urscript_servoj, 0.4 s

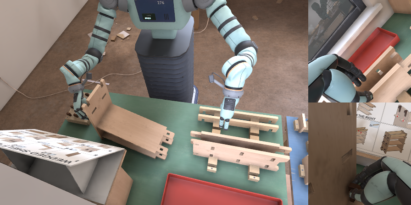R joints 45 24 -3 89 63 -89 65, 630 -175 996, 11 55 -83, 99 -16 3, 4, tips 12 32 104, 19 48 105, 3 49 105. L joints 43 47 -5 90 76 -104 46, 590 357 1004, 0 0 -100, -100 4 0, 20, tips 12 -23 104, 18 -56 106, 4 -56 105. Torso joints 267. Base. Camera 991 298 1692, -53 -26 -81, -23 96 -15
servoj([0.7805, 0.4238, -0.0523, 1.5577, 1.1075, -1.5529, 1.1426]) # right
rq_move(244) # right
set_thumb([0.012, 0.032, 0.104]) # right
set_index([0.019, 0.048, 0.105]) # right
set_middle([0.003, 0.049, 0.105]) # right
servoj([0.7592, 0.8127, -0.0806, 1.5705, 1.3206, -1.8144, 0.7996]) # left
rq_move(193) # left
set_thumb([0.012, -0.023, 0.104]) # left
set_index([0.018, -0.056, 0.106]) # left
set_middle([0.004, -0.056, 0.105]) # left
set_torso([0.267])
set_base([0.000, 0.000, 0.0000])

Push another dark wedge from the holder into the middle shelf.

servoj([0.7629, 0.4195, -0.0543, 1.5424, 1.0926, -1.5157, 1.1111]) # right
rq_move(255) # right
set_thumb([0.014, 0.050, 0.097]) # right
set_index([0.018, 0.038, 0.101]) # right
set_middle([0.003, 0.041, 0.101]) # right
servoj([0.7596, 0.8123, -0.0808, 1.5696, 1.3203, -1.8141, 0.7990]) # left
rq_move(192) # left
set_thumb([0.013, -0.023, 0.105]) # left
set_index([0.018, -0.055, 0.105]) # left
set_middle([0.003, -0.055, 0.104]) # left
set_base([0.000, 0.000, 0.0001])
